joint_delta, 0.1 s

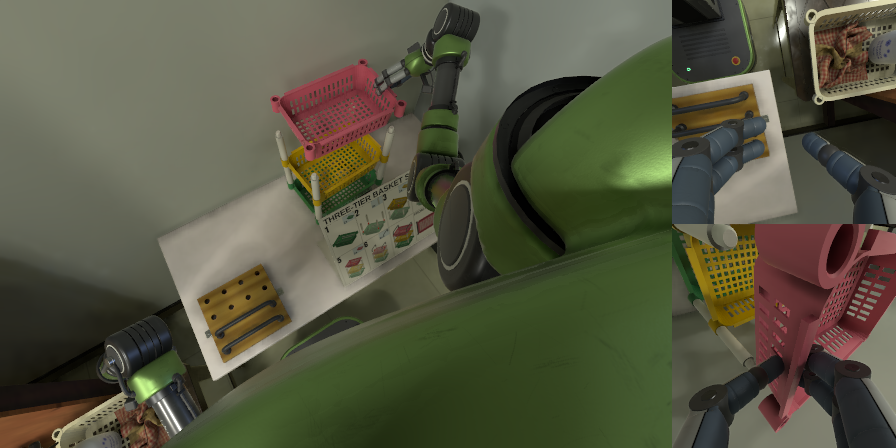R joints 42 35 80 18 -97 -121, 608 -503 423, 37 67 -64, -21 74 64, 0, tips 0 -8 144, 12 7 146, -12 7 147. L joints 3 -29 134 -43 -89 -115, 291 320 279, 0 9 -100, 26 96 9, 33, tips 0 25 145, 12 -24 146, -12 -25 146. Torso joints 766. Base. Camera 85 -33 1029, 35 -22 -91, -52 -85 0

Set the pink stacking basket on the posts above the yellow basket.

R486515460514513463500t500524487i500476486m500470481 L500499501500500500499t500500500i500500500m500500500 B500500500
